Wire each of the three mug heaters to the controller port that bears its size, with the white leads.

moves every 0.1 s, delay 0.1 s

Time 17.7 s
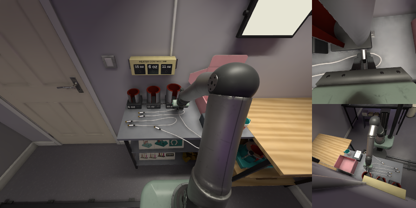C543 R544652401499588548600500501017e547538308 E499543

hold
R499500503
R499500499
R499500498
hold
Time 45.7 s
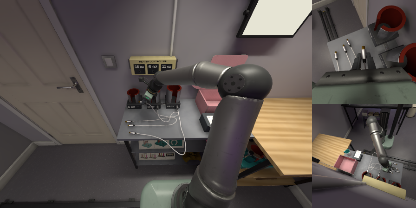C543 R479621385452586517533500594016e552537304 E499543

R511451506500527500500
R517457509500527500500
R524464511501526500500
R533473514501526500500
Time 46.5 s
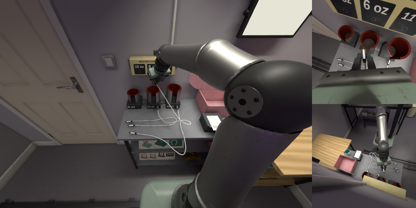C543 R501590395480586547592500539016e541528282 E499543

R537487517500523499500
R527493519500517499500
R516499520500510500500
R507503517
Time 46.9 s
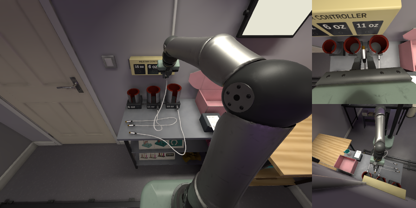C543 R517584403497586551600500506016e541529285 E499543

R501503511501501500500
R500501506
hold
hold
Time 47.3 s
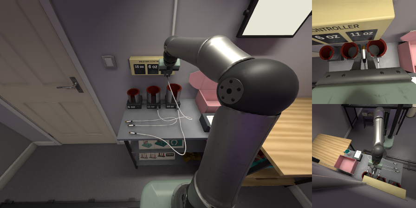C543 R519585408499586552600500502016e542530290 E499543

hold
hold
hold
hold
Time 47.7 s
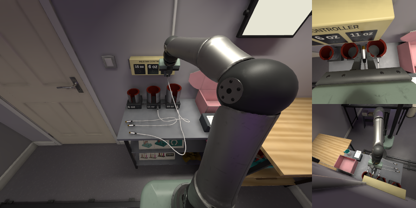C543 R519585408499586552600500502016e542530290 E499543

hold
hold
hold
R499500503
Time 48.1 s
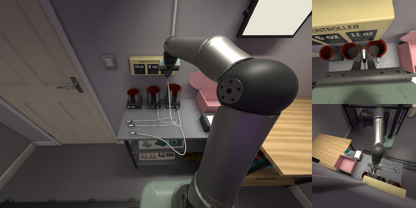C543 R519585408499586552600500502016e542530290 E499543

R499500506
R500500510499500500500
R500500511
R500501511
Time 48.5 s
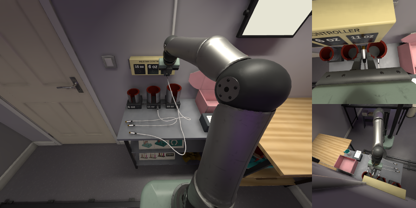C543 R519585411499586551600500502016e542531293 E499543

R500499508
R500499506
R500500504
R500500503
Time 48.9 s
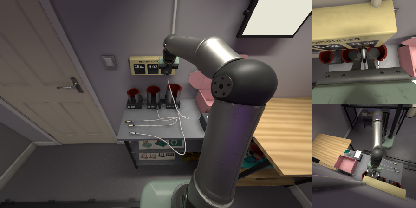C543 R519585414499586551600500502016e543533297 E499543

hold
hold
hold
hold
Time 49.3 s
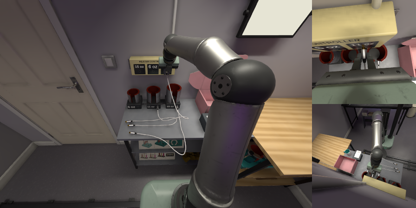C543 R519585415499586551600500502016e543533298 E499543

hold
hold
hold
R500500505
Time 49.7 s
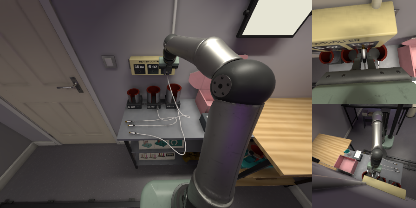C543 R519585415499586551600500502016e543533298 E499543

R500500508
R500500510
R500500510
R499500510
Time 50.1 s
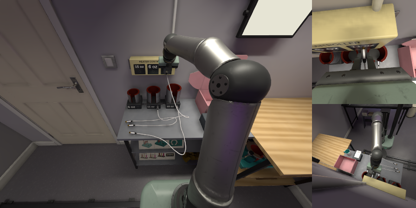C543 R519585416499587550600500502016e543534300 E499543

R499500507
R500500508
hold
hold
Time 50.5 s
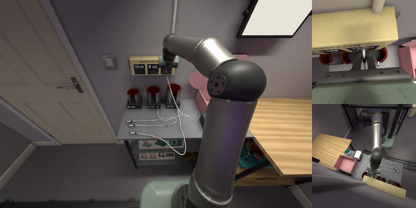C543 R519585417499587549600500502016e543535302 E499543

hold
hold
R500500503
R500500499
R500500498
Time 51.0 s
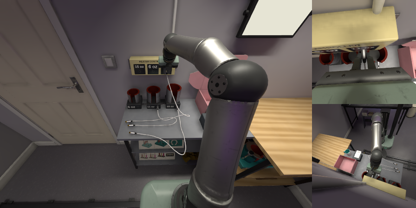C543 R519585417499586550600500502016e543534301 E499543

hold
hold
R500500500500500500500
hold
hold
